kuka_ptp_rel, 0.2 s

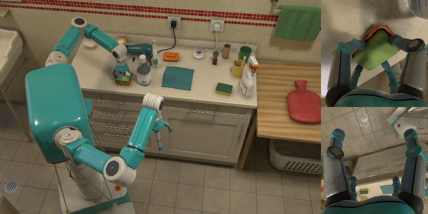R joints 94 82 -60 106 -66 108 140, 394 -338 1188, 0 0 -100, 0 100 0, 126, tips 0 -73 123, 72 0 123, 0 72 123, -72 0 123. L joints 61 76 -70 118 -96 78 28, 389 328 908, -1 0 -100, 88 -47 -1, 78, tips 0 46 123, 30 0 123, 0 -45 123, -30 0 123. Torso joints 463. Base. Camera 182 -1136 2379, 18 61 -77, 95 -32 -3

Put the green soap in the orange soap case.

R: PTP_REL {A1 -0.01, A2 -0.05, A3 -0.02, A4 -0.06, A5 -0.03, A6 0.00, A7 -0.02}
L: PTP_REL {A1 -0.13, A2 -0.15, A3 -0.07, A4 -0.03, A5 -0.20, A6 -0.09, A7 0.10}
L: GRIP(65.3)
L: SET_thumb({thumb_x 0.0, thumb_y 16.1, thumb_z 2.9})
L: SET_index({index_x 23.1, index_y 2.0, index_z 9.0})
L: SET_middle({middle_x 1.0, middle_y -28.1, middle_z 7.0})
L: SET_ring({ring_x -23.1, ring_y 2.0, ring_z 9.0})
